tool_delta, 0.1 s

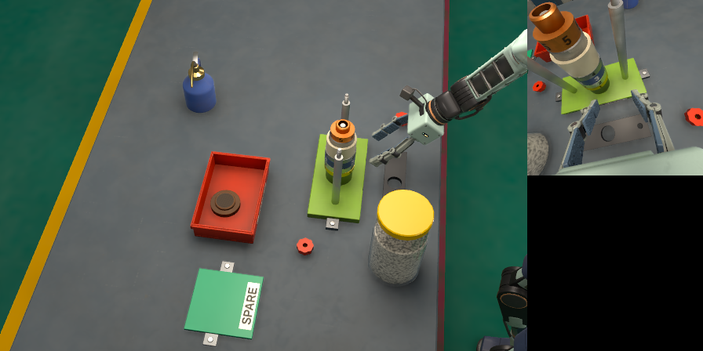R 235 1325 1055, -62 78 10, 17 1 99, 72. Camera 1416, -3 80 59, 100 4 0

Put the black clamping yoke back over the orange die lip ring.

R492540499498487504500
